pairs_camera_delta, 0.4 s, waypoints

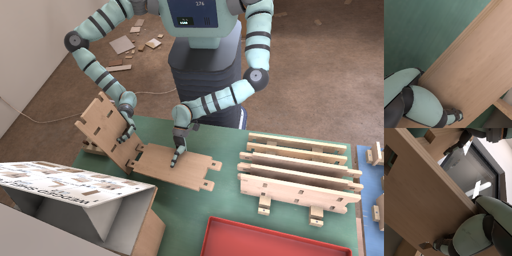R -271 43 942, -45 76 -47, 83 16 -53, 6, tips 13 27 104, 19 45 105, 4 47 105. L -67 140 927, -40 75 -53, -24 -64 -73, 6, tips 13 -29 105, 18 -48 105, 4 -49 105. Base. Camera 1692, -15 -57 -81

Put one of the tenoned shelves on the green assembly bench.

R: position x=+1 y=+1 z=+2 rotation rx=+0.2 ry=+0.1 rz=-0.1 grip=-6 thumb thumb_x=+7 thumb_y=+26 thumb_z=-12 index index_x=-3 index_y=-16 index_z=-8 middle middle_x=+0 middle_y=-7 middle_z=-3 | L: position x=-9 y=-1 z=+4 rotation rx=+0.1 ry=+0.0 rz=+0.1 grip=-6 thumb thumb_x=+4 thumb_y=-25 thumb_z=-11 index index_x=-2 index_y=+15 index_z=-7 middle middle_x=+0 middle_y=+9 middle_z=-4
